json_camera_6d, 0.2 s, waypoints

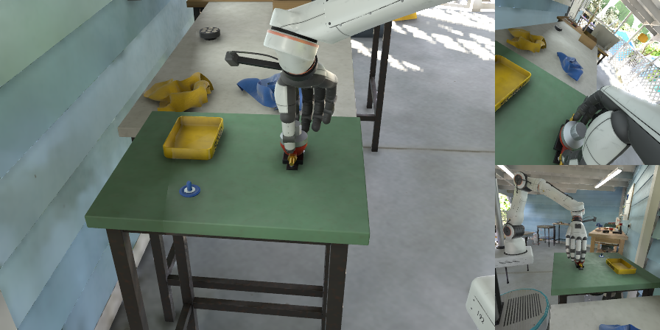R 99 -67 1092, 3 85 53, 26 -52 81, 67, tips 21 23 176, 30 110 178, 6 111 177, -18 111 173, -39 114 155. Camera 1458, -4 -84 -54
{"arm": {"position": [0.099, -0.067, 1.092], "rotation": [-0.964, -0.115, 0.240, 0.264, -0.522, 0.811], "gripper": 0.067, "thumb": [0.021, 0.023, 0.176], "index": [0.030, 0.110, 0.178], "middle": [0.006, 0.111, 0.177], "ring": [-0.018, 0.111, 0.173], "little": [-0.039, 0.114, 0.155]}}

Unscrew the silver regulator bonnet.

{"arm": {"position": [0.098, -0.066, 1.093], "rotation": [-0.784, -0.299, 0.544, 0.619, -0.446, 0.646], "gripper": 0.064, "thumb": [0.021, 0.027, 0.176], "index": [0.030, 0.108, 0.178], "middle": [0.006, 0.110, 0.177], "ring": [-0.018, 0.106, 0.173], "little": [-0.039, 0.109, 0.155]}}
